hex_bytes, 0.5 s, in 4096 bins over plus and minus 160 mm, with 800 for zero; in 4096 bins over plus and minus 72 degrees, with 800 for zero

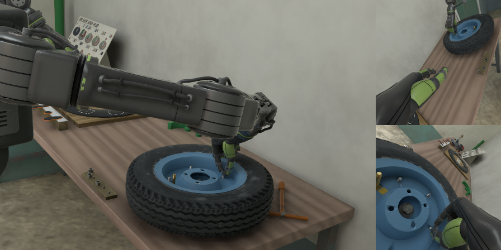R 131 519 1100, 9 99 6, -58 1 81, 1, tips 15 36 124, 16 59 125, 6 45 65, -10 42 58, -22 41 52. L -367 355 1355, 0 100 -2, -100 0 1, 32, tips 68 -88 86, 32 -130 110, 5 -139 115, -21 -130 111, -46 -110 96. Base. Camera 607, 2 34 94, 100 -7 0

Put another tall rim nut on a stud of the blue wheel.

8087FF829800800800FFE7FD7DA80F7FA82C80D800800800800800800800800800800800800800800800AB0800800800800800800800800800800800800800800800800800800
